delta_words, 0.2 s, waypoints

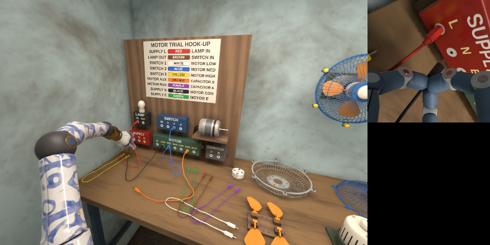R -306 467 914, 28 66 69, 92 -38 -1, 1, tips 0 -9 133, 5 3 130, -8 7 133. Base. Camera 547, 1 33 94, 100 -2 0

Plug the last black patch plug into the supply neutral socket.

R right 4 down 2 away 6 tipaway 0 close 1t500506496i498498499m507494494 B500501500
